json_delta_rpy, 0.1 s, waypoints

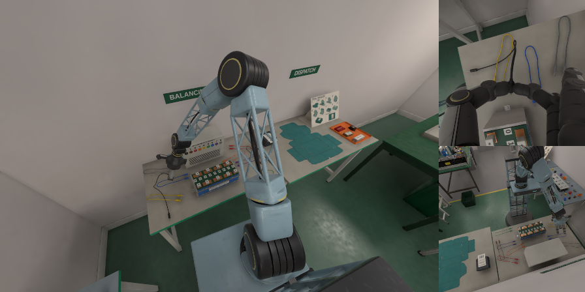R 607 295 179, -2 41 -91, 98 -19 -11, 4, tips 0 -15 159, 30 105 172, 0 12 159, -30 95 176. Camera 17 177 951, 67 -23 -71, -33 -94 0

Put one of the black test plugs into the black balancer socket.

{"arm": {"position": {"x": 21.2, "y": -23.2, "z": 11.4}, "rotation": {"roll": 4.8, "pitch": -11.9, "yaw": 12.1}, "grip": 0.00, "thumb": {"thumb_x": 0.0, "thumb_y": 18.0, "thumb_z": -13.0}, "index": {"index_x": 0.0, "index_y": 2.9, "index_z": -1.9}, "middle": {"middle_x": 0.0, "middle_y": -26.9, "middle_z": -18.3}, "ring": {"ring_x": 0.0, "ring_y": -0.4, "ring_z": 0.2}}}
